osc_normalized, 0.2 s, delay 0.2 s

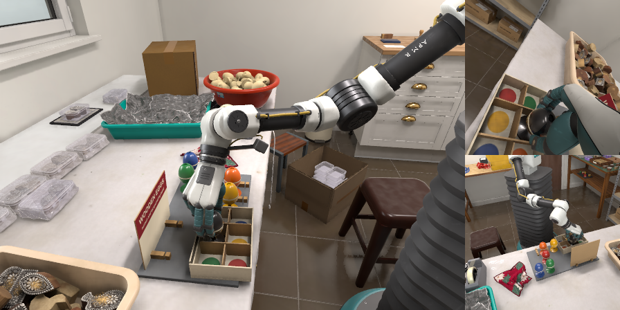R 533 -405 83, -1 1 -100, 82 57 -1, 40, tips 14 18 124, 24 73 125, 6 74 125, -10 43 56, -22 41 51. Base. Camera 759 5 546, -49 -70 -52, -81 58 -2

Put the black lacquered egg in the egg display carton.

[0.000, 0.000, -0.018, 0.000, 0.000, 0.000, 0.47, 0.000, 0.000, 0.000, 0.000, 0.000, 0.000, 0.000, 0.000, 0.000, 0.000, 0.000, 0.000, 0.000, 0.000, 0.000, 0.000, 0.000, 0.000]
